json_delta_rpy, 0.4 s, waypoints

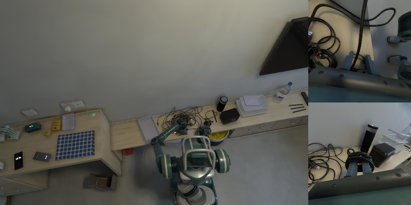R 469 -233 149, 83 -50 -22, -37 -81 45, 14. L 455 -35 24, -9 -33 -94, -96 28 -1, 36. Base. Camera -318 226 1998, 51 2 -86, -8 -99 -7

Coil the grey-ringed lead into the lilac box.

{"right": {"position": {"x": -1.2, "y": -7.2, "z": -3.8}, "rotation": {"roll": 0.4, "pitch": 0.6, "yaw": -0.5}, "grip": 0.00}, "left": {"position": {"x": 0.0, "y": 0.0, "z": 0.1}, "rotation": {"roll": -0.1, "pitch": 0.0, "yaw": 0.0}}, "base": {"forward": -0.1, "left": 0.2, "turn_left": 0.0}}
